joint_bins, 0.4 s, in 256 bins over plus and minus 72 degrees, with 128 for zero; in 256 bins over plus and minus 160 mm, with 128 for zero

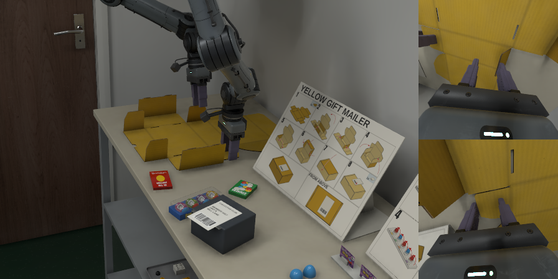R joints 13 24 -62 73 -37 -47 92, 285 -127 14, 0 6 -100, -1 100 6, 45. L joints -1 27 -37 90 -50 -48 88, 283 116 88, 0 -27 -96, -1 96 -27, 43. Torso joints 746. Base. Camera -462 -1616 863, 37 82 -44, 92 -40 4

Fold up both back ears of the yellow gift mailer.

128 128 128 128 128 128 128 121 132 120 120 110 142 139 116 119 128 128 128 128
